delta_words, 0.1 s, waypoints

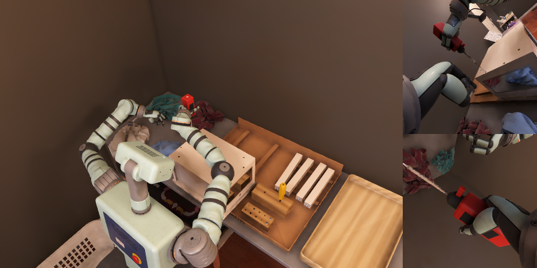R -123 948 1189, 68 26 68, -70 -1 71, 13, tips 11 20 106, 19 50 100, 4 40 97. L -298 1072 1209, 47 88 -5, -88 47 9, 0, tips 18 -37 67, 15 -40 104, 5 -37 62. Base. Camera 1373, -6 69 72, 100 9 0

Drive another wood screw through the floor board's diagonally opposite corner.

R left 1 down 1 away 1 tipaway 0 close 13t502522496i497479489m500487490 L right 0 tipaway 0t500500500i500501501m500500501 B500500500
